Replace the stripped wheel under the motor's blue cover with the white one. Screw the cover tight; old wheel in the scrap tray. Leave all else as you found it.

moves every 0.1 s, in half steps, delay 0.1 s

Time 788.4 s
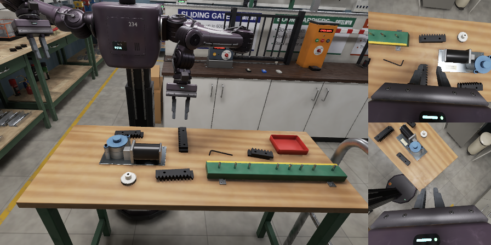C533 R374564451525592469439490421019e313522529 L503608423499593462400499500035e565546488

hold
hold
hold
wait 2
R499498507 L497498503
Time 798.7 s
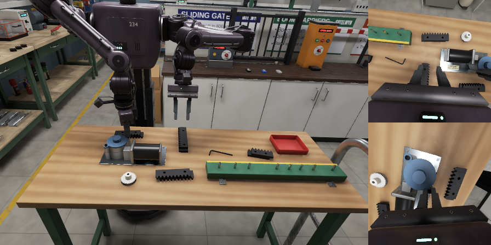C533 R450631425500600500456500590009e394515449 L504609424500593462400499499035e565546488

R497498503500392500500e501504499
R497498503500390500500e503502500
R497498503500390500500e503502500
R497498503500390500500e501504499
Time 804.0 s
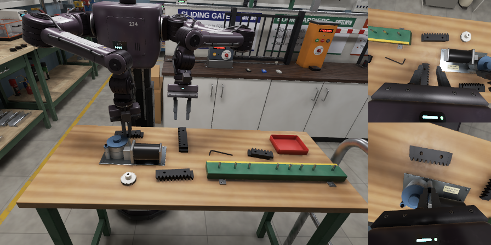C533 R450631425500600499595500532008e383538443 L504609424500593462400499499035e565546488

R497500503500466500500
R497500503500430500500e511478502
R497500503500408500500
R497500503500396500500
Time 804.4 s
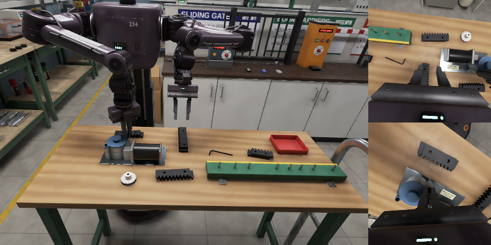C533 R450631425500600500578500563008e383536443 L504609424500593462400499499035e565546488

R497500503500392500500e516472504
R497500503500392500500
R497500503499390501500
R497500503499390501500e520470508
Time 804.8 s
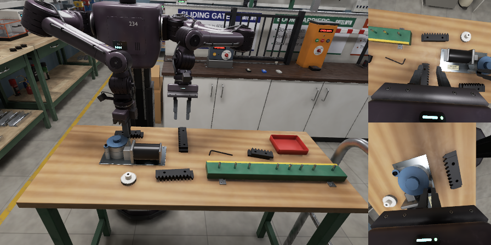C533 R451631425500600500496500600008e386528445 L504609424500593462400499499035e565546488

R497500503500392500500
R497500503500392500500e523468510
R497500503500392500500
R497500503499390501500
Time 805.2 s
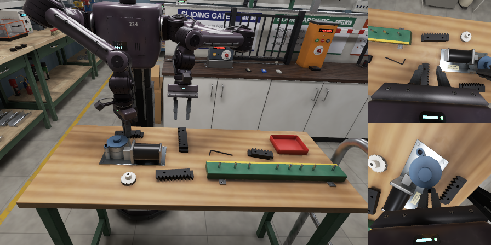C533 R451631425500600500424500565008e390520447 L504609424500593462400499499035e565546488

R497500503497390500500e527470514
R497500503500390500500
R497500503500392500500e516488506
R497500503500392500500e504502498
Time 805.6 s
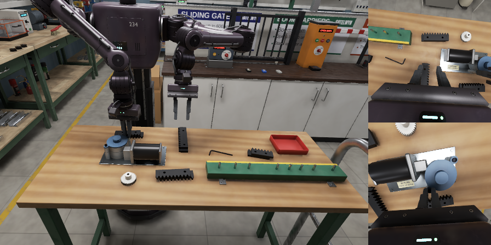C533 R450631425500600500400500497008e394515450 L504609424500593462400499499035e565546488

R497500503500392500500e500506497
R499500501500390500500e503504500
R499500501500392500500e503504500
R499500501500392500500e500506497
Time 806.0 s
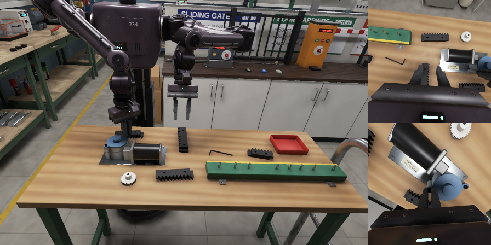C533 R450631425500600500443500418008e395514450 L504609424500593462400499499035e565546488

R499500501500392500500e500506497
R497500503500390500500e503502500
R497500503500390500500e504498501
R497500503500392500500e501504499
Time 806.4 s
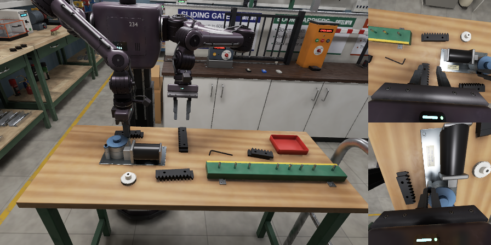C533 R450631425500600500512500401008e394514450 L504609424500593462400499499035e565546488

R499500504500392500500e500506497
R499500504500392500511e507500501
R499500504500402500500
R499500504500418500500
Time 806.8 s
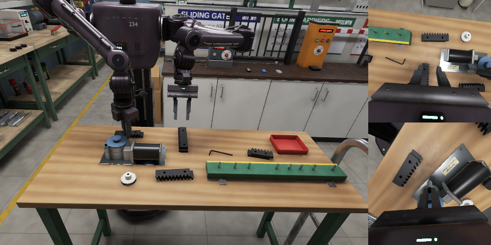C533 R450631425500600500580500441008e395514450 L504609423500593462400499499035e565546488

R497500503500452500500
R497500503500490500500
R499496499499532499500
R500498500499568499500
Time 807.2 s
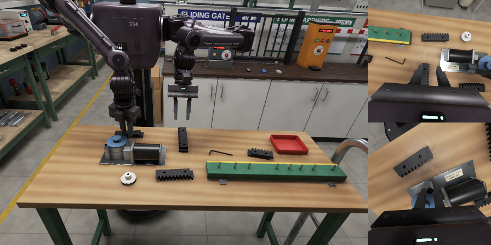C533 R450631425500600500593500462019e397511451 L504609424500593462400499499035e565546488

R499498501500592500500
R497498503500604500500
R499498501500608500500
R499500501501608499500
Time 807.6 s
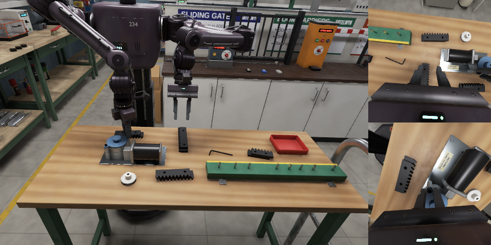C533 R450631425500600500546500411019e393517449 L504609424500593462400499499035e565546488

R497500503500608500500
R497500503500610500500
R499498501499610499500
R499498501499610499500
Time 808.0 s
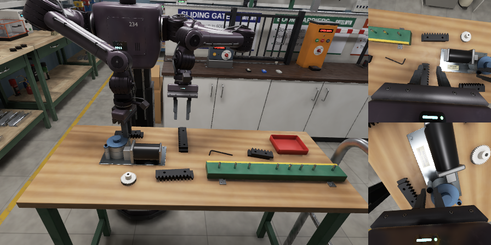C533 R451631425500600500465500406019e388524446 L504609424500593462400499499035e565546488

R497498503500608500500e493530493
R497498503500608500500
R499500501500610500500
R497500503500610500500e500520497
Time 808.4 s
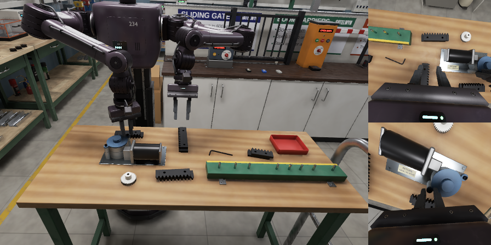C533 R450630425500600499407500463019e385531444 L504609424500593462400499499035e565546488

R497498503500610500500e503504500
R500498503500608500500e503500500
R500500503501608499500e503502500
R499498501500608500500e503498500
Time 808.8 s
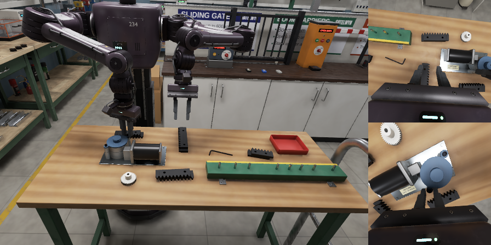C533 R451631425500600500410500543019e384534444 L504609424500593462400499499035e565546488

R496498502500610500500e503504500
R497498503500610500500e503500500
R497500503500608500500e503502500
R499498501499610499500e503500500
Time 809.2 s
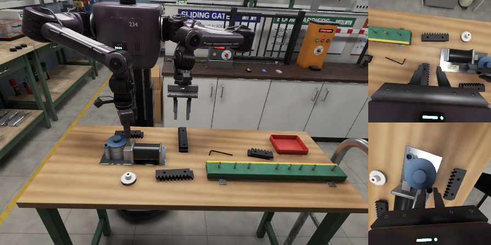C533 R450631425500600500481500598019e384534444 L504609424500593462400499499035e565546488

R497500503500610500500e503500500
R497498503501608499500e503502500
R499498501501608499500e503502500
R499498501500608500481e501508499
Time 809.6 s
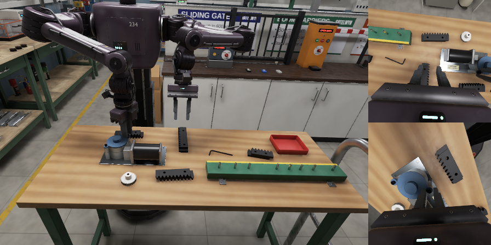C533 R450631425500600500552500586019e384533444 L504609424500593462400499499035e565546488

R497500503500598500500
R497500503500582500500e494518497
R497498503500548500500
R499498501500516500500
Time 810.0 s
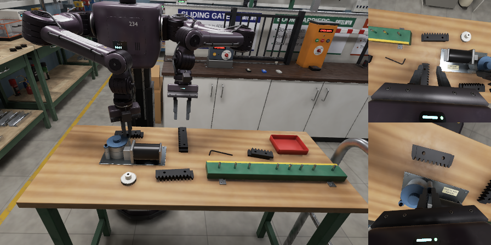C533 R450631425500600500594500533009e383536443 L504609423500593462400499499035e565546488

hold
hold
hold
hold
R499498501499466499500
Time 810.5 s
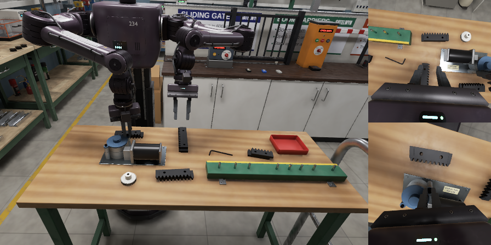C533 R450631425500600500595500532009e383537443 L504609424500593462400499499035e565546488

R499498501499428499500
R499498501500408500500e513472504
R499498501499396501500
R499498501499392501500
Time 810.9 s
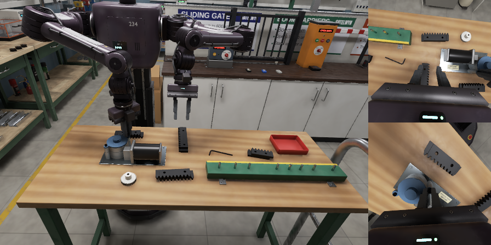C533 R450631425500600500555500583009e385531444 L504609424500593462400499499035e565546488

R499498501500392500500e514472505
R500498503499392499500
R500498503499390499500e519466509
R500498503500390500500
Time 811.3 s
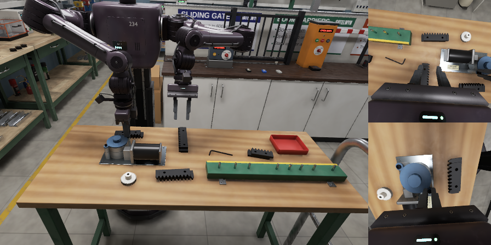C533 R450631425500600500476500597009e388524446 L504609424500593462400499499035e565546488

R500498503500392500500
R499498504500390500500e522468512
R499498504499390499500
R499498504499390499500
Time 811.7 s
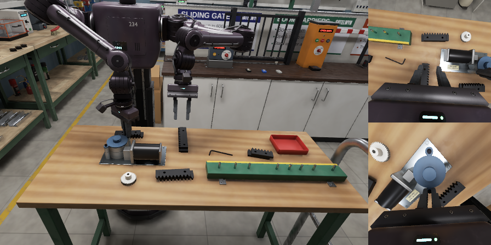C533 R450631425500600500417500556009e391519447 L504609423500593462400499499035e565546488

R499498504500392500500e517484508
R499498504500392500500e509496502
R497498503500390500500e504500501
R497498503500392500500e503502500
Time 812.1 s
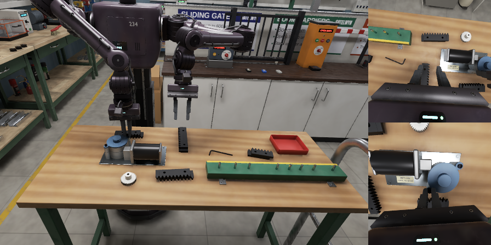C533 R450631425500600500403500476009e394515449 L504609423500593462400499499035e565546488

R497498503500392500500e501504499
R497498503500392500500e500506497
R497498503500390500500e501504499
R497498503500390500500e503502500
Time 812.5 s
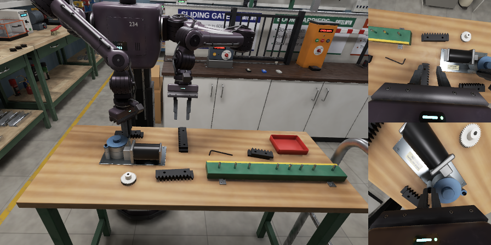C533 R451630425500600500452500412008e394515449 L504609424500593462400499499035e565546488

R497498503500392500500e501504499
R497498503500392500500e501504499
R497498503500390500500e503502500
R497498503500390500500e504500501
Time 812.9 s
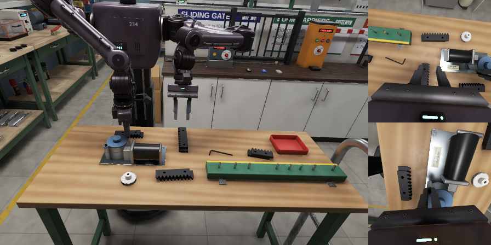C533 R451630425500600500532500405008e394515449 L504609424500593462400499499035e565546488

R497498503500394500511e504504498
R497498503500402500500
R497498503500418500500
R497498503500452500500
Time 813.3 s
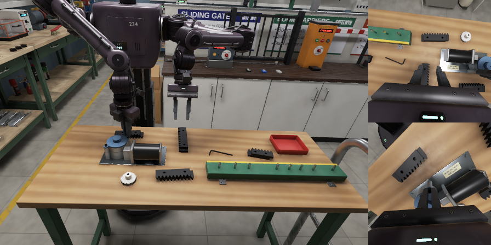C533 R450630425500600500589500455008e395513450 L504609424500593462400499499035e565546488

R497498503500490500500
R499500501500534500500
R499500501500568500500
R499498501500590500500
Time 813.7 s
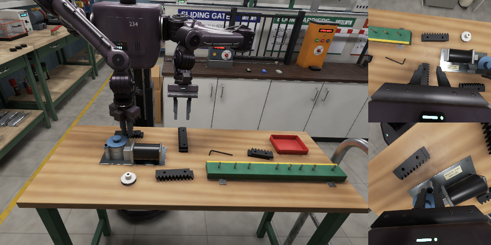C533 R451631425500600500583500444019e395514450 L504609424500593462400499499035e565546488

R499498501499604499500
R499498501499610499500
R497498503500610500500
R497498503500608500500
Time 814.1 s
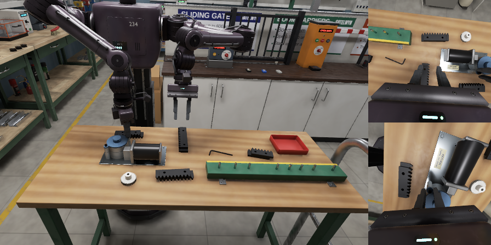C533 R450630425500600500516500401019e389521447 L504609424500593462400499499035e565546488

R499500501500608500500
R499500501500608500500
R497498503500610500500
R497498503500610500500
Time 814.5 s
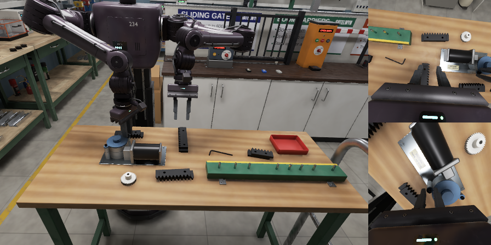C533 R451630425500600500438500422019e386529444 L504609424500593462400499499035e565546488

R499500501500608500500
R499500501499608499500e493524496
R497498503499610499500e499508499
R497498503500610500500e504494501
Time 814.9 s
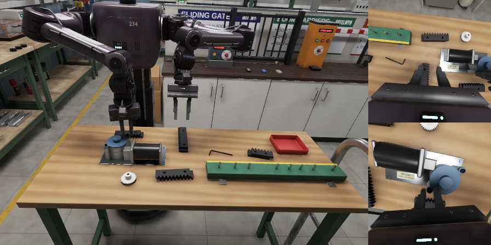C533 R450630425500600499400500493019e384534444 L504609423500593462400499499035e565546488

R499498501500610500500e507498501
R500498503501608499500e503502500
R497498503501608499500e499506499
R496500502500610500500e503500500
